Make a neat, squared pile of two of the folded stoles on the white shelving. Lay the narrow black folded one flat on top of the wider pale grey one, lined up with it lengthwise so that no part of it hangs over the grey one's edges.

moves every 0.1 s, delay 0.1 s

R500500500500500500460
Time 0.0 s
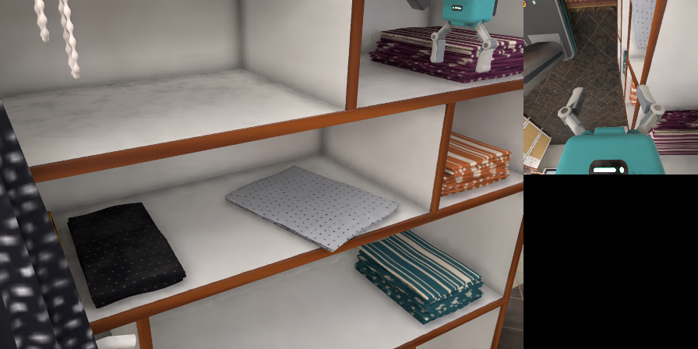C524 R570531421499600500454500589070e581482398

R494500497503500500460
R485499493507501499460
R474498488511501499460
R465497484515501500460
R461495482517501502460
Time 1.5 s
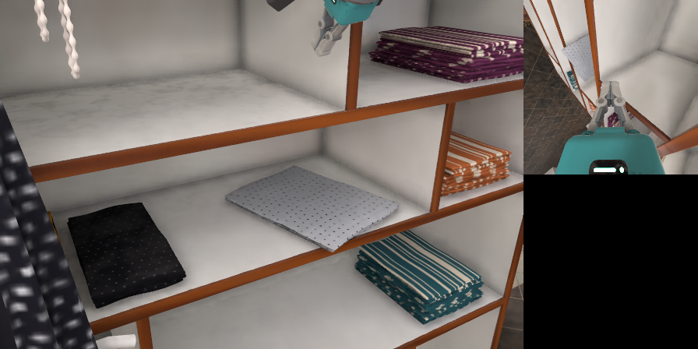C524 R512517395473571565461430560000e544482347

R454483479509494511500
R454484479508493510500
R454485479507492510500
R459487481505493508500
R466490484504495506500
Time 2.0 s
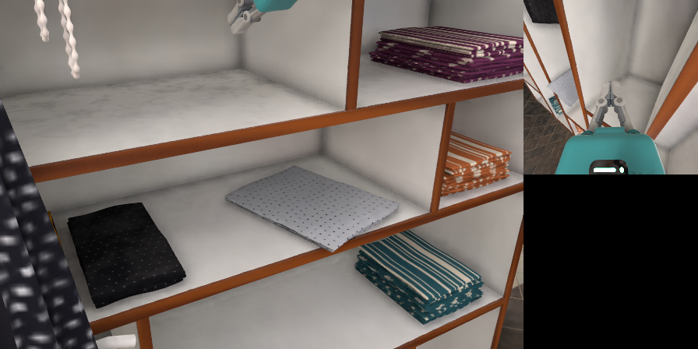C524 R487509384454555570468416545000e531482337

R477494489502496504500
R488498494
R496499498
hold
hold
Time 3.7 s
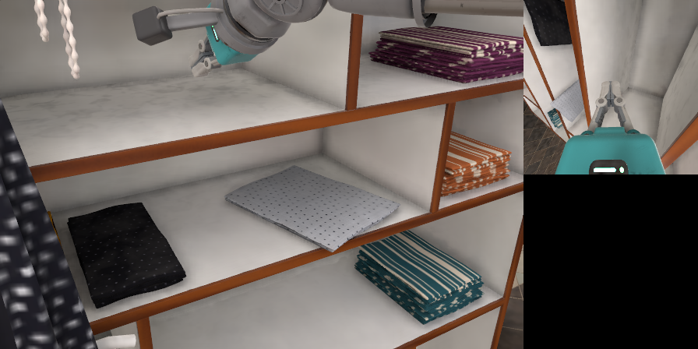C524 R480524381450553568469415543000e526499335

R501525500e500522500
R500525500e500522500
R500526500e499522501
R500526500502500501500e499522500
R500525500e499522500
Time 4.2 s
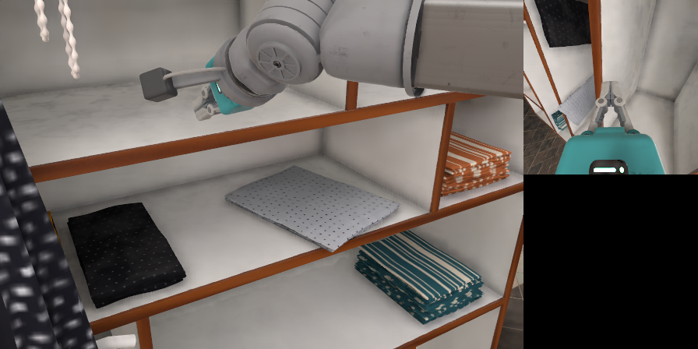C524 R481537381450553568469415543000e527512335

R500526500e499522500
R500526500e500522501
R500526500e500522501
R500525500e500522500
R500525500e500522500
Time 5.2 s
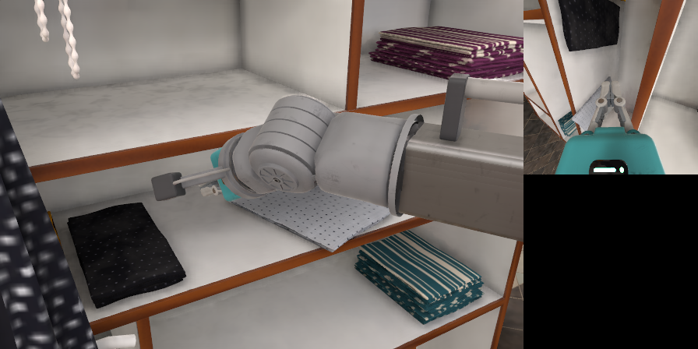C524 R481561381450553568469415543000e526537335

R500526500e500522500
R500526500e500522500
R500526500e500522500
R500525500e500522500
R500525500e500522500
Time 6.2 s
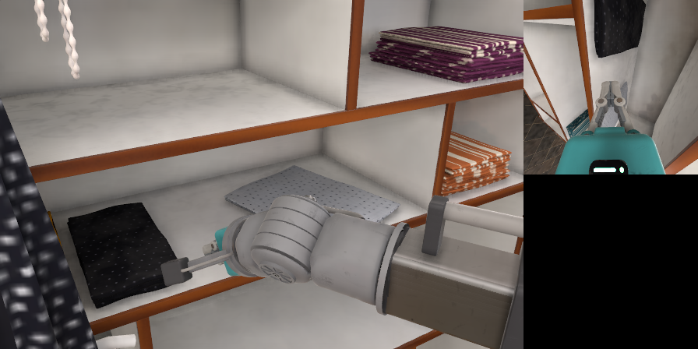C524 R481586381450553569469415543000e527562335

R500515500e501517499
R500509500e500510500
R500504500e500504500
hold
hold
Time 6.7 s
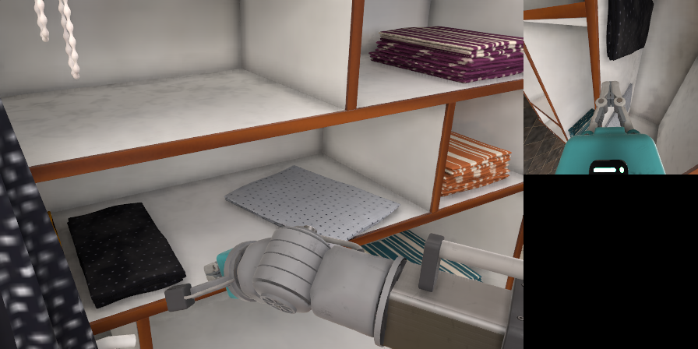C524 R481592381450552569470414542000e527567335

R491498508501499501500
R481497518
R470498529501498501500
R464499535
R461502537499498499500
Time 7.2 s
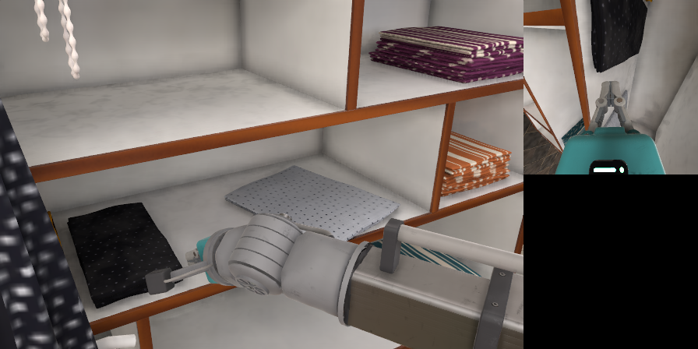C524 R469591392447550569470413540000e516567346

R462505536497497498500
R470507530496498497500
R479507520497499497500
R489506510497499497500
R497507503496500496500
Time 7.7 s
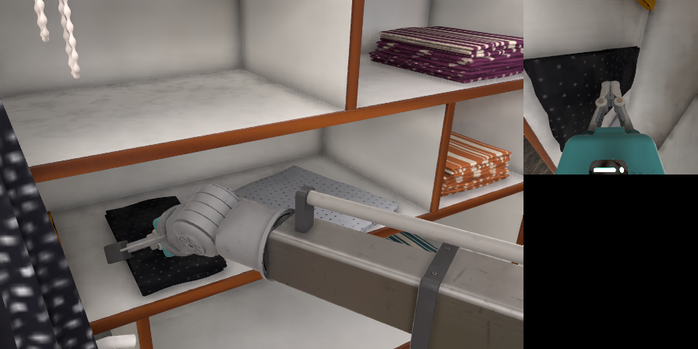C524 R455595406448556564464417544000e501567361

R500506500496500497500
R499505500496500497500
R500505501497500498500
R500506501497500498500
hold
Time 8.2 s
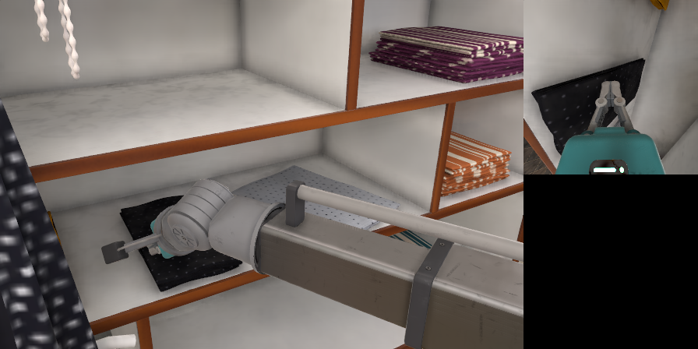C524 R455597406450563560461422549000e500567363

hold
R499502501500500499500
hold
R499501501501500500500
R499494501504500503500
R502487501508500506500
R517484505508502507500
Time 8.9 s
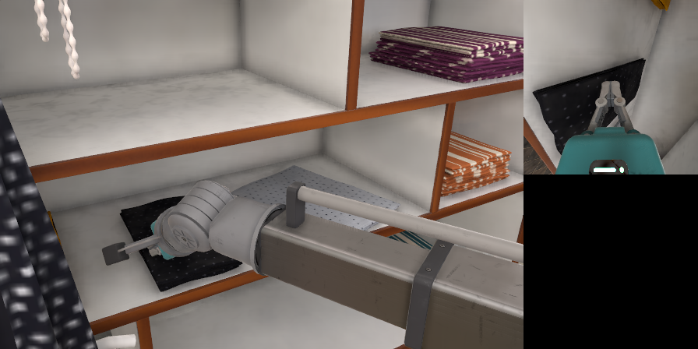C524 R455596406449559562462419546000e502567361

R532489511506504505500
R538499515501505501500
R536507514496504497500
R523509509495503496500
R507508504495501496500
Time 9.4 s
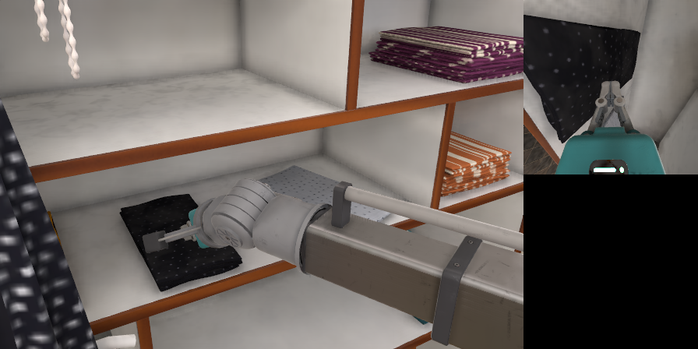C524 R472594412452556567468417546000e515567364

R499507500496500497500
R499506501497500497500
R500505500497500498500
R500506501497500498500
R499505501498500498500
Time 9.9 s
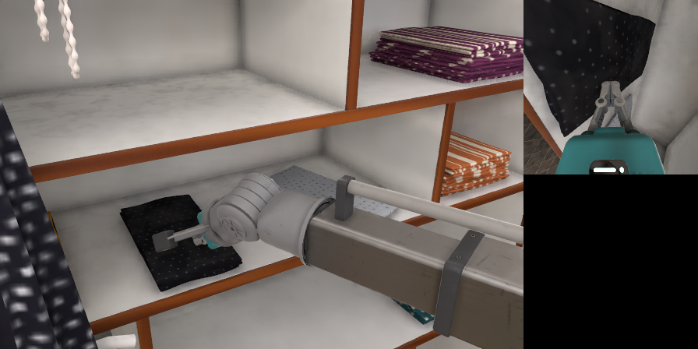C524 R472597412454562563464422551000e514567366

hold
hold
R503503497
R507503493499500499500
R514503486
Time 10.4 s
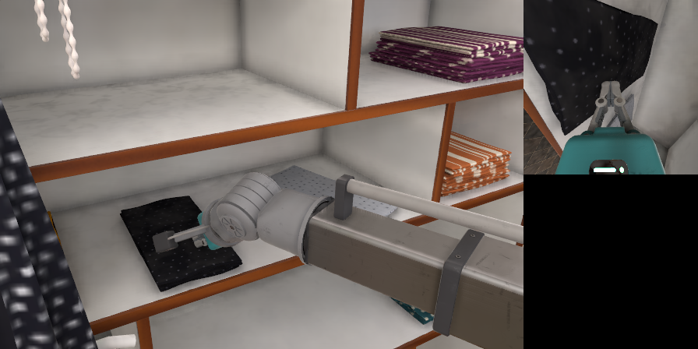C524 R473598411455563563464422551000e515567365

R516503484
R519503482
R522503479
R518503482
R513502486499500499500
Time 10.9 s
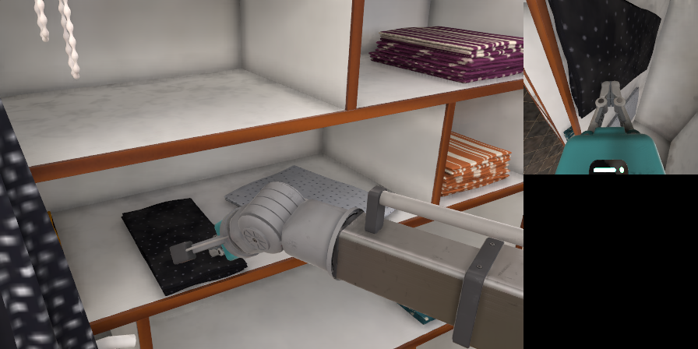C524 R481598404454563563464422551000e523567357

R509494490503500502500
R506487492508501504540
R508488491509507501540
R513493488508513496540
R515493487508516495540
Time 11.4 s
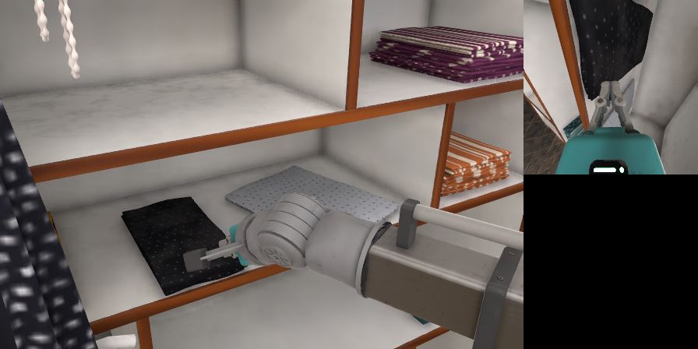C524 R486594398458555572469417545005e526567347

R515489487509516497540
R515485487511515499539
R514481488513515501500
R513479489514514503500
R512478490514512504500
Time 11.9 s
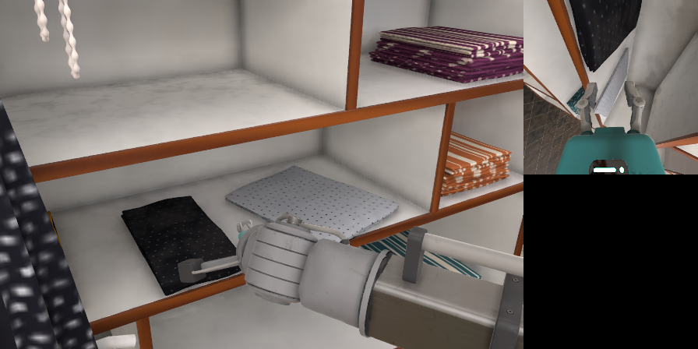C524 R494586391483540590479409536048e523567334

R511476489514511505500
R510474490514511506500
R510473491515510506500
R510473491515508506500
R508478493514506506500
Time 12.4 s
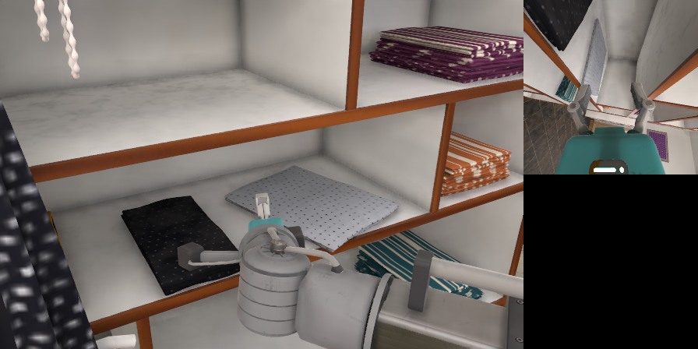C524 R500573386499514599493401514056e522567326

R506483494511505505500
R503489497506503503500
R502494499503502502500
hold
hold
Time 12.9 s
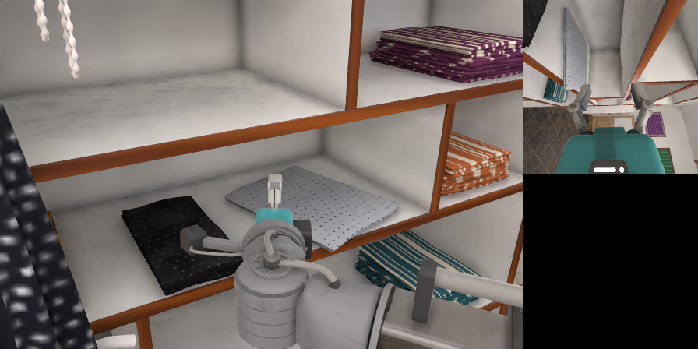C524 R502567384506501600501400500056e522567325

hold
R500505500e501506500
R500512500e501513500
R500517500e501518500
R500516500e501516500
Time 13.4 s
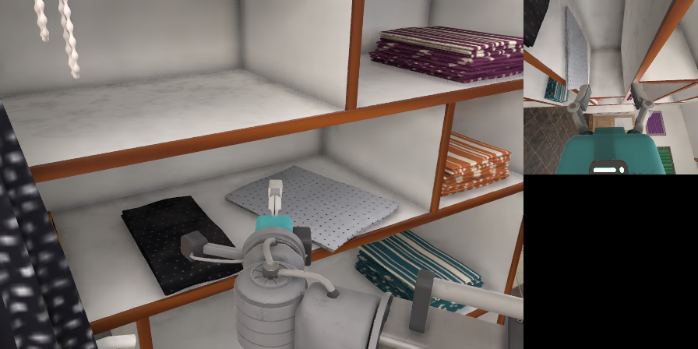C524 R502571384506500600500400500056e522571325

R500510500e501510500
hold
hold
R492502508498496500460
R482507516496492499460
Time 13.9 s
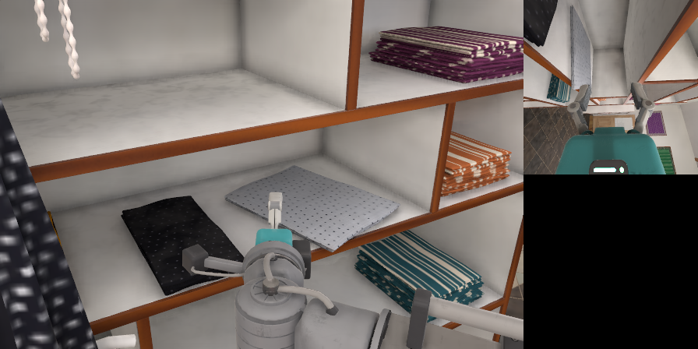C524 R501574385503501600500400501056e522574326

R472511526493488499460
R466513531492486499500
R464515536491485499500
R464515536491485499500
R465514537492486498500
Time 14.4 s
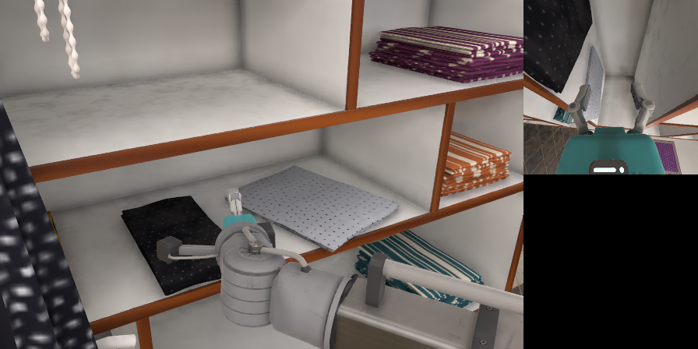C524 R483581402479515597497401515053e515574342

R465514537492487497460
R466514538492488497460
R467513539492489498461
R467512539493490497500
R468511539494491497500
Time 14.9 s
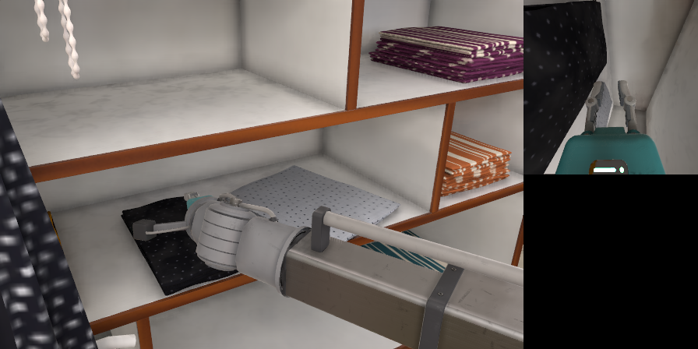C524 R465588423461529587488404526012e505574366

R469511540494492497500
R470510542494494497500
R471509542495495497500
R474507541496496498500
R479505534497497498500
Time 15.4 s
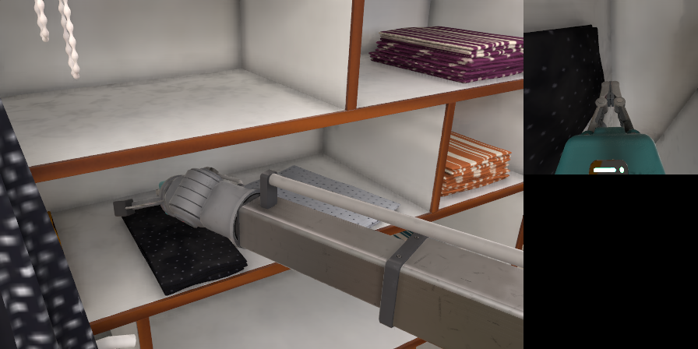C524 R450593445453539579480408534000e492574391

R485504526498499499500
R490506518496500498500
R493509513494500497500
R495510508494500496500
R498510503494500496500
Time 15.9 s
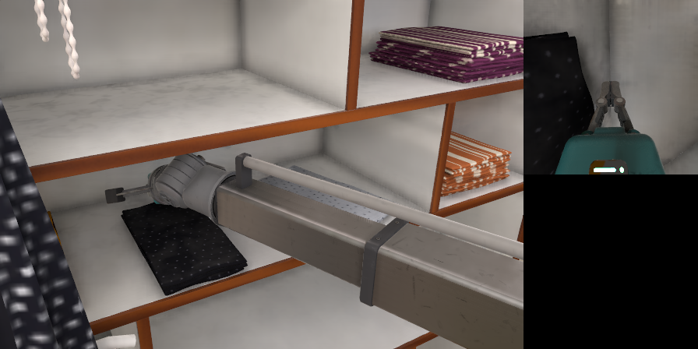C524 R444597455455547576476412540000e485574402

R501506498
R504502494
R506500489
R508500485
R510500482
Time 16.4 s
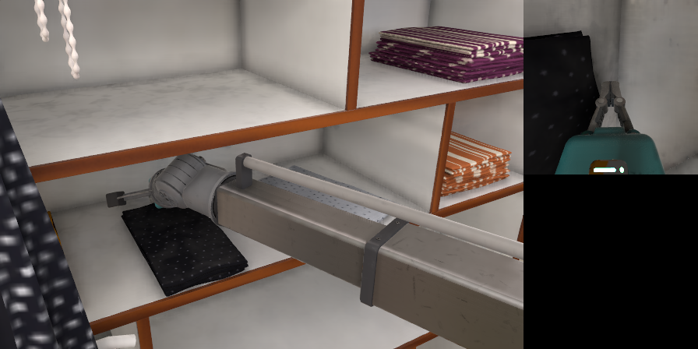C524 R446598451455550574474414543000e487574399

R510500480
R509501481
R508501485
R506501491
R503500495
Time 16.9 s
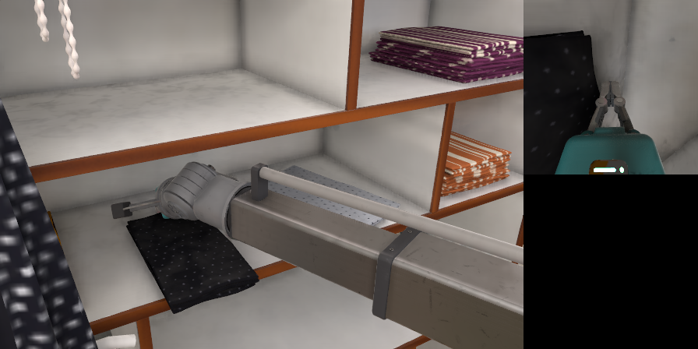C524 R451598442455551574474414543000e492574391

R501500499
hold
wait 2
R502491498505500503500
R504482494510501506500
R507481487510502506500
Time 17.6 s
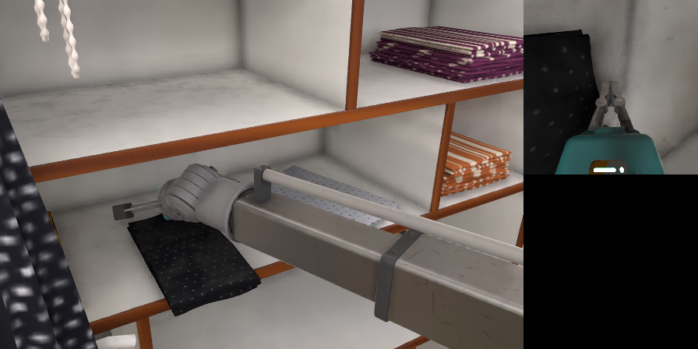C524 R452596441454546576476411539000e494574388

R511486480508504505500
R518486471507507504500
R524484464509510504516
R527483462509511504500
R527483462509511504531
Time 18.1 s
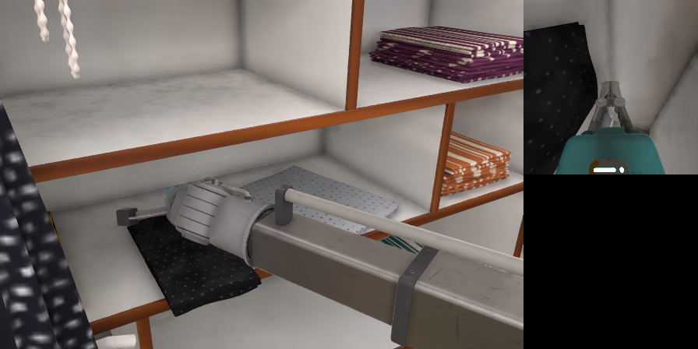C524 R461588427461529588488404526000e501574367

R528484463509511504500
R529485462508511503540
R530486463508511502500
R531486464508511502532
R531487464507510502500
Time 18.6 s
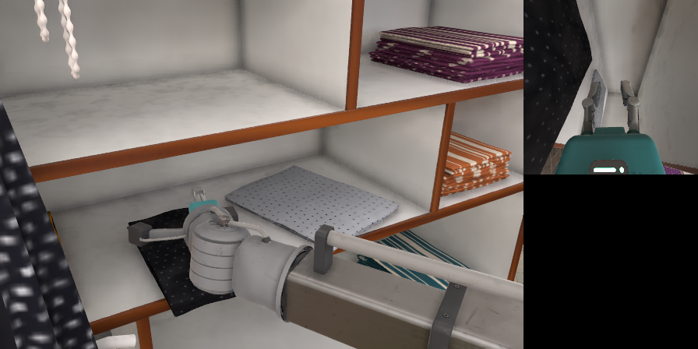C524 R476580406479513597497401513037e509574345

R532488464507511501500
R532489464506511500500
R532491465505511500500
R528493471504510500500
R521496478502508500500
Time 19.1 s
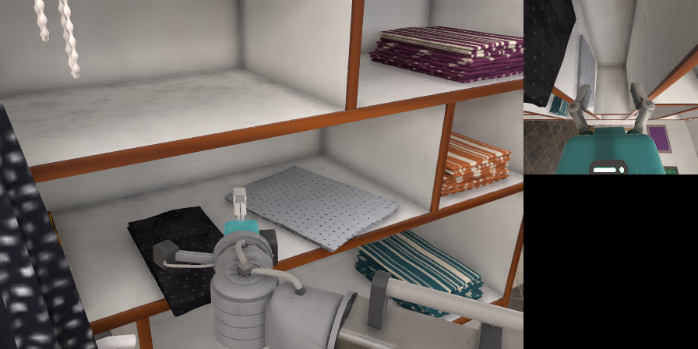C524 R493574387498502600500400502056e517574327

R513498487501505500500
R506499494
R502500498
hold
hold
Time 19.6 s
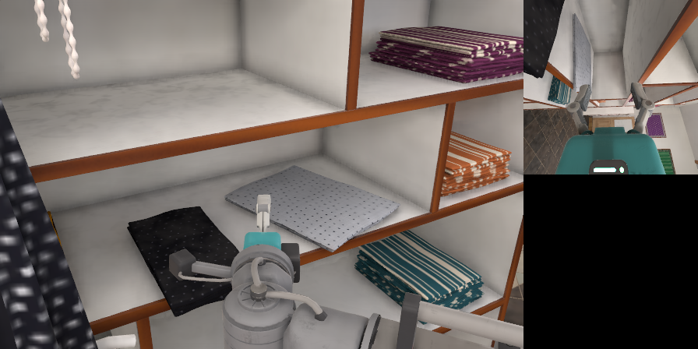C524 R498574382504500600500400500056e519574323

hold
R499502500
R500507500e499507500
R500514500e500514500
R500521500e500519500
R500527500e499522500
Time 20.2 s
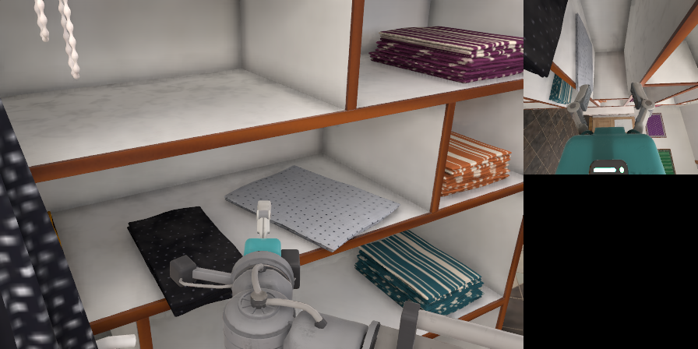C524 R498578382504500600500400500056e519579323

R500528500e500523500
R500526500e499522500
R500525500e499522500
R500526500e500522500
R500525500e500522500
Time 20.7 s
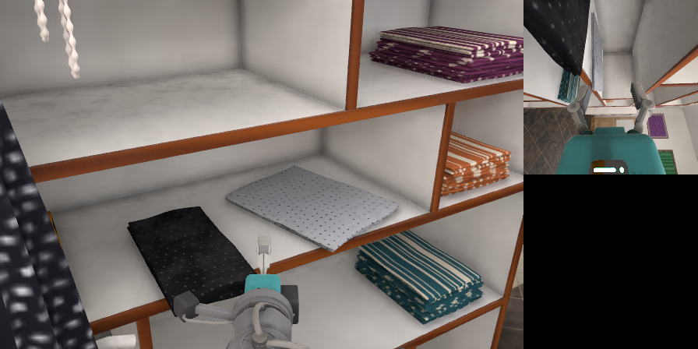C524 R498591382504502600500400502056e519592323

R500525500e499522500
R500522500e500522500
R500517500e500520500
R500509500e500511500
hold
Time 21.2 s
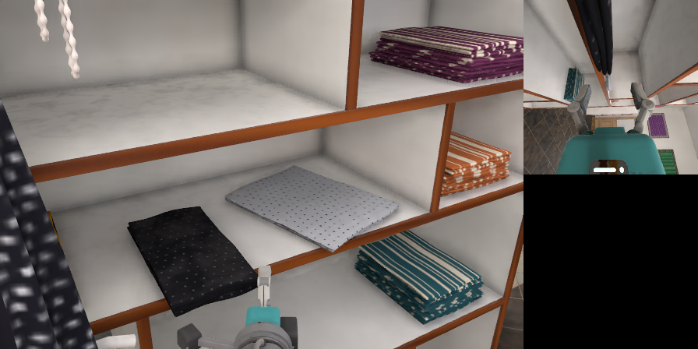C524 R498602382504500600500400500056e519602323

hold
R490499509500500500495
R480500517500500500480
R475500521
R479500519
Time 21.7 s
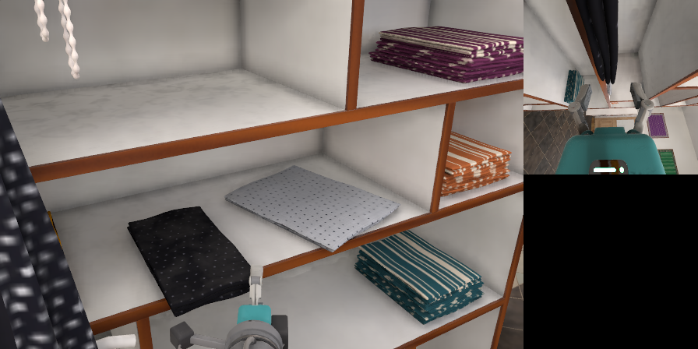C524 R493602387504500600500400500049e512602329

R487500512
hold
hold
R500500500500500500464
R500500500
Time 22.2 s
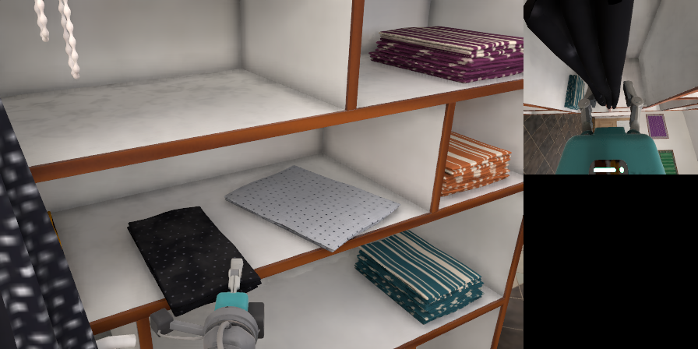C524 R488602391504500600500400500036e509602332

hold
hold
hold
hold
hold
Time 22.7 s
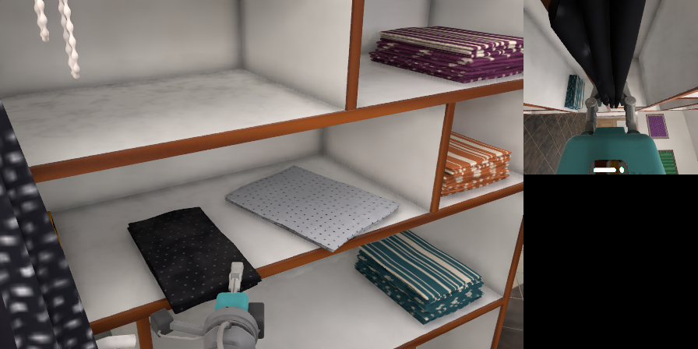C524 R488602391504500600500400500019e509602331

hold
hold
hold
R500497500
R500493500e500493500
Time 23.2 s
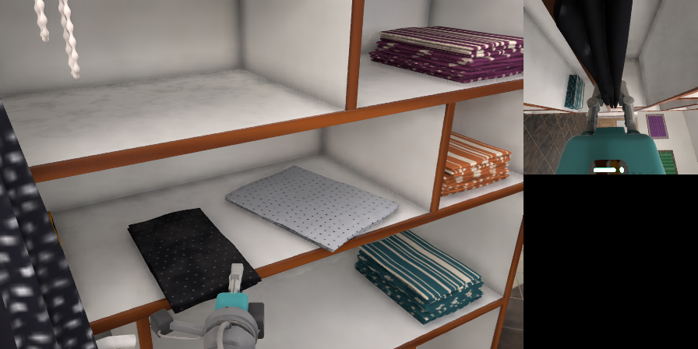C524 R488602391504500600499400500017e509602331

R500486500e500487500
R500478500e500481500
R500472500e500478500
R500470500e500478500
R500471500e500478500
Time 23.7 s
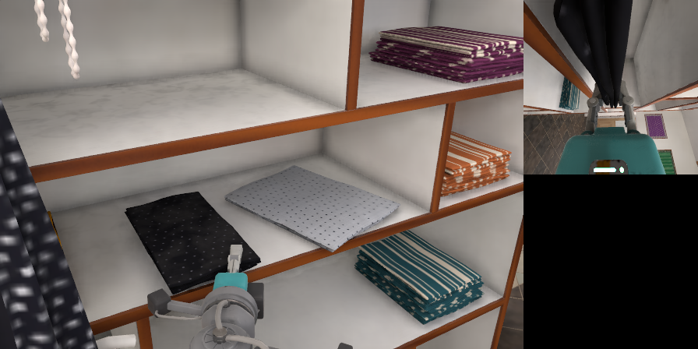C524 R488591391504499600499400499017e509592332

R501474500499500501500e500478500
R501474500e500478500
R500475500e500478500
R500474500e499478500
R500473500e500478500
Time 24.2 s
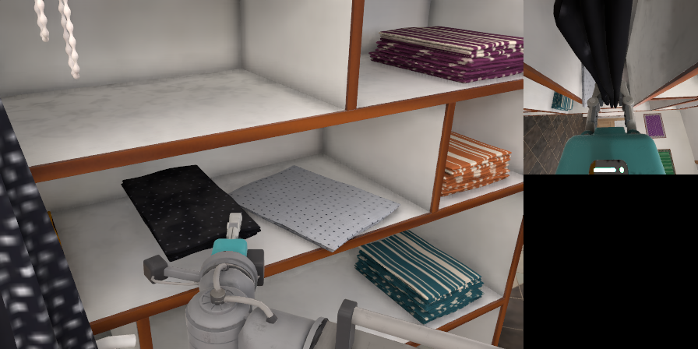C524 R488579391504499600500400499017e509579332

R500474500e500478500
R500478500e500478500
R500484500e500482500
hold
hold
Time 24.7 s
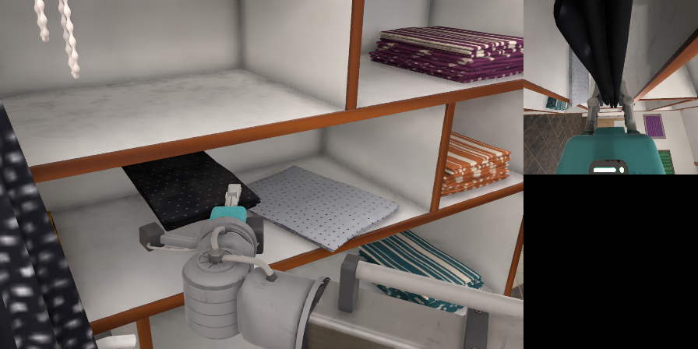C524 R488570391504500600500400500017e509569332

hold
hold
hold
R510499506500499500500
R521499513500498500500
R533499521500496501500
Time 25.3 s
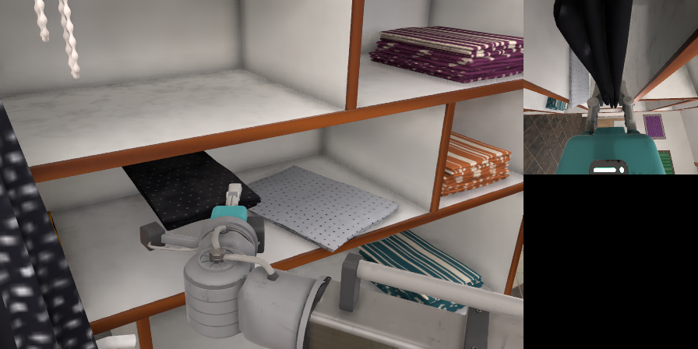C524 R491570393503500600499400500017e513570334

R540499525501495501500
R543499527501495501500
R543499528500495500500
R542499528500495500500
R542499527500495500500
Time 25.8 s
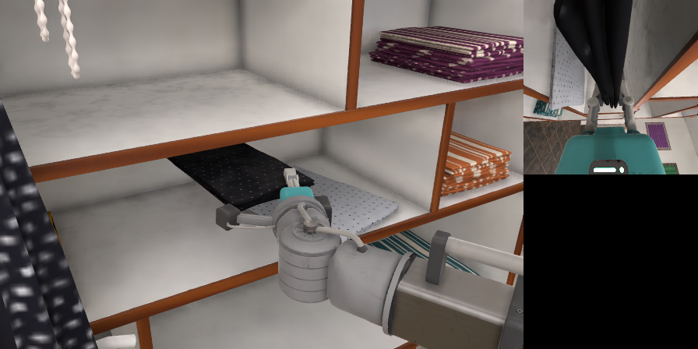C524 R512570407493500600500400500017e539570345

R542499527500495500500
R543499528500495501500
R543499528500495501500
R543499528500495500500
R542499528500496500500
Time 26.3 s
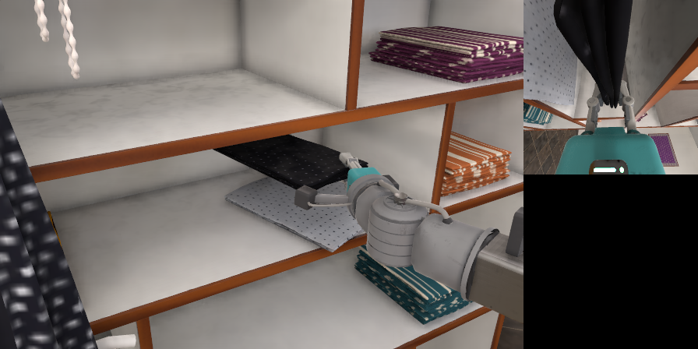C524 R536570421483500599500400500017e563570356

R540499527500496501500
R535499523500496501500
R528499518500497500500
R516499511
R507499505
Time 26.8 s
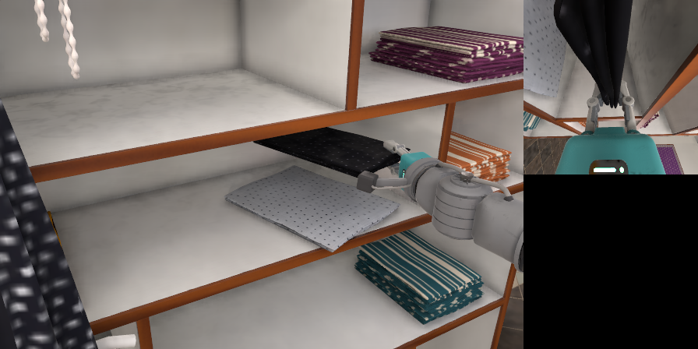C524 R554570434476500597500400500017e580570366

R502499502500500501500
hold
R500499500
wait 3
R496502504499500499500
R491507509497500497500
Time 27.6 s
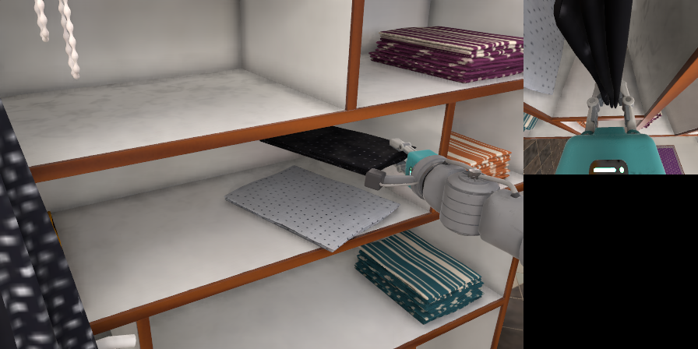C524 R555570435475500597500400500017e580570367

R486512515494499494500
R484515517493499493500
R484516518492500492500
R485516516492500492500
R489513511493500494500
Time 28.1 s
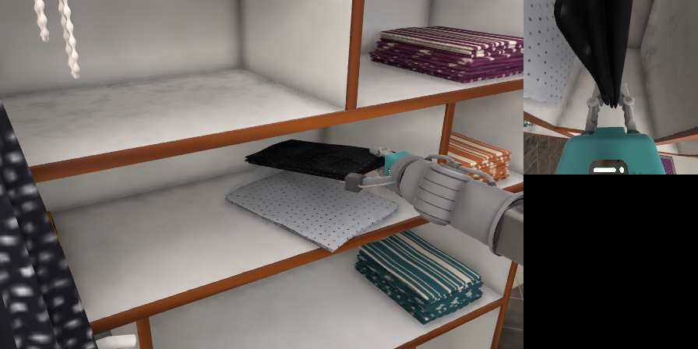C524 R547577443476516596487402513017e572570376

R494510506495500496500
R497506503497499497500
R499505502497499497537
R500507500496500497500
R501509499495501495500
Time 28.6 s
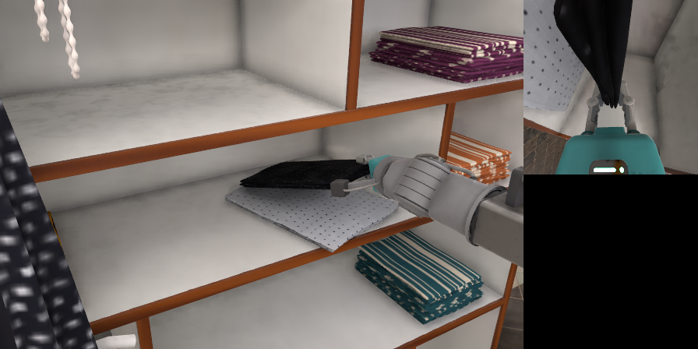C524 R545582446477526594479405521020e569570379

R501513499493500493500
R500516499491500492500
R500517500491500491500
R500515500491500491500
R500512500493500493500
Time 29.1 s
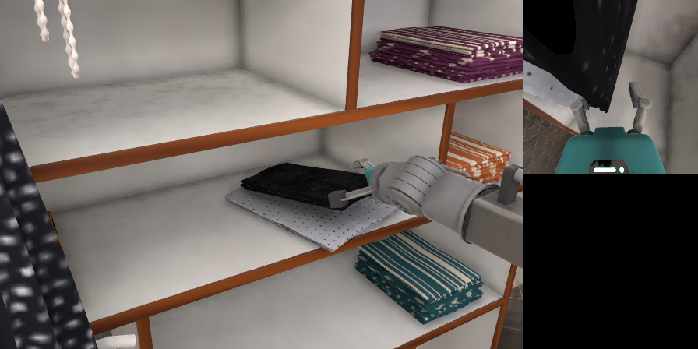C524 R545590446482541589466412534054e567570382

R499509500495500496500
R499505500498500498500
R500502500499500499500
hold
hold
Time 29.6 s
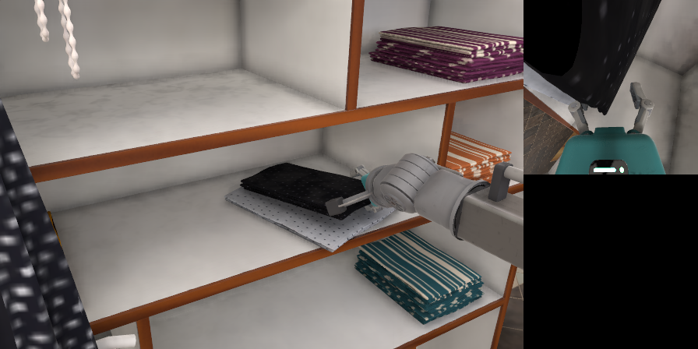C524 R545593446484548586461417539054e566570383

hold
R503499497
R507499493
R510499490
R512500488
R515500486
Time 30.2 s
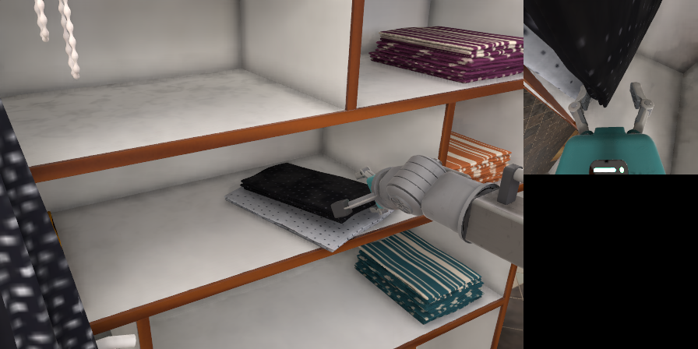C524 R548593443484548587461416539054e570570379

R517499484500500501500
R514496486501502506500
R511493488502504511512
R510492487502505513500
R512492483502504514516
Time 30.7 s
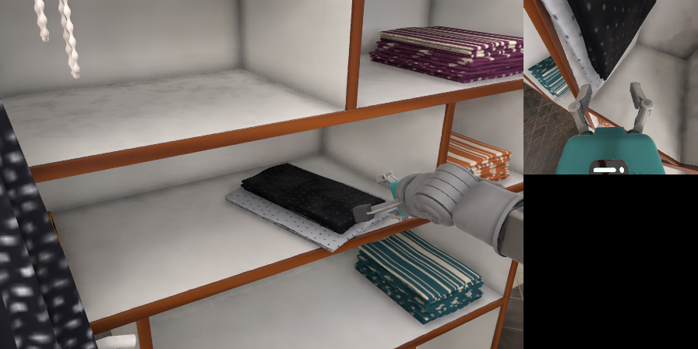C524 R555591435483544588472412538055e578570370

R515492477502504513500
R517493473502504511500
R515495474502502507500
R512497479501501503500
R507499487
